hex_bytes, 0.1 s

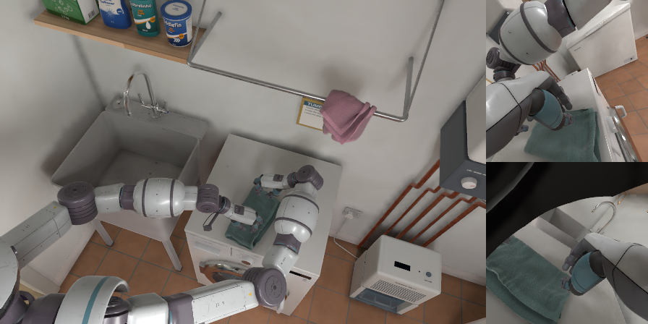R 138 1318 735, -20 98 8, -91 -22 36, 17, tips 21 40 153, 30 77 155, 6 77 154. L 66 1309 571, 18 98 2, -98 18 6, 10, tips 21 -43 154, 30 -73 155, 6 -74 154. Camera 2265, 3 83 56, 100 -4 0

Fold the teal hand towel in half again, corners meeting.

82074281B7E17FF82EB227FF7DD8008008307FF8008317FF8007FF800800800800E8F800800800800800800800800800
